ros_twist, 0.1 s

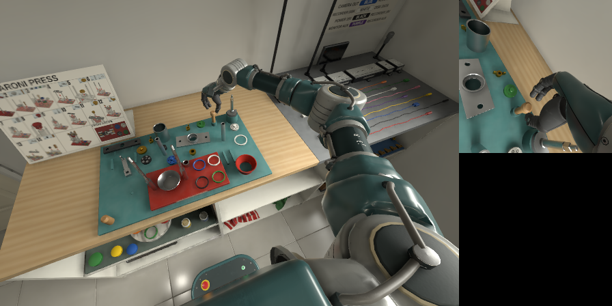R 702 -172 114, 0 0 -100, 87 50 0, 32, tips 15 23 124, 24 70 125, 7 70 125, -10 40 66, -21 40 60. Base. Camera 121 -29 639, 53 -20 -83, -36 -93 0

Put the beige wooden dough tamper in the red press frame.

twist: {linear: {x: -0.004, y: -0.003, z: -0.075}, angular: {x: 0.00, y: 0.00, z: 0.00}}
gripper: {position: 0.025}
thumb: {thumb_x: 0.000, thumb_y: 0.000, thumb_z: 0.000}
index: {index_x: 0.000, index_y: 0.000, index_z: 0.000}
middle: {middle_x: 0.000, middle_y: 0.000, middle_z: 0.000}
ring: {ring_x: 0.000, ring_y: 0.000, ring_z: 0.000}
little: {little_x: 0.000, little_y: 0.000, little_z: 0.000}
cmd_vel: {linear: {x: 0.000, y: 0.000}, angular: {z: 0.00}}
